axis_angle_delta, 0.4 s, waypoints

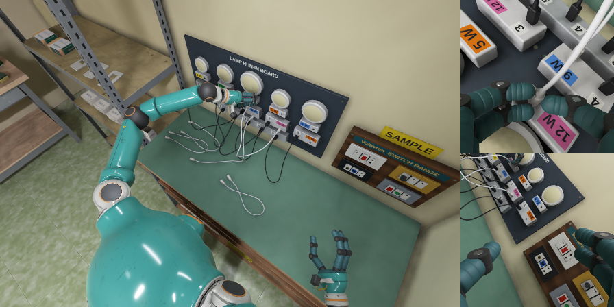R 381 -367 259, 80 60 7, 27 -46 85, 79, tips 0 -48 146, 12 47 147, -12 48 147. L 713 142 285, 69 -37 -62, -20 72 -66, 6, tips 0 13 129, 12 -10 130, -12 -10 130. Base. Camera 93 -286 1024, 40 39 -83, 61 -79 -7

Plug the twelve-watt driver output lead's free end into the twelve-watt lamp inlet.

right position: 0.0 0.0 0.0; gripper: 8.0; thumb: 0.0 0.0 0.0; index: 0.0 0.0 0.0; middle: 0.0 0.0 0.0
left position: 0.5 0.2 0.1; gripper: 0.0; thumb: 0.0 -0.6 -0.2; index: 0.0 0.5 -0.2; middle: 0.0 0.6 -0.2
base: 0.0 0.0 0.0
